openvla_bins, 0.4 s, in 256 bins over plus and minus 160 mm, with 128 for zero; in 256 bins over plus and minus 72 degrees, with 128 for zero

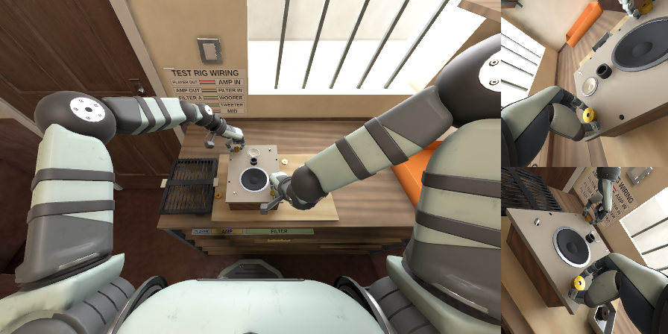R 80 84 564, -1 57 82, -22 -80 56, 15, tips 14 21 105, 13 59 105, 6 38 53, -8 36 47. L -58 -74 677, -1 57 82, -96 23 -17, 14, tips 14 -22 104, 12 -60 105, 6 -37 53, -8 -36 47. Base. Head 0 55. Camera 637, 0 -57 -82

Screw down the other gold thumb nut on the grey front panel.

129 128 128 129 97 83 49 128 127 128 127 128 128 128 128 132 128 127 131 128 128 128 128 96 83 49 127 130 128 128 128 128 128 128 132 128 129 131 128 128 128 128 128
